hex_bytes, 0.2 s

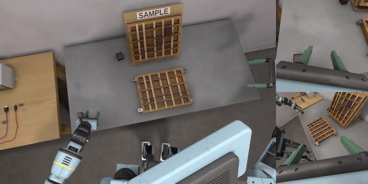R 546 763 263, -81 58 11, 16 3 99, 110. L -277 1008 97, 7 76 65, 100 -1 -10, 57. Base. Camera 1113, 0 98 22, 100 0 0

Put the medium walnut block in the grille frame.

8008008008008008000007235CB7CB96C80567D7B7800800800
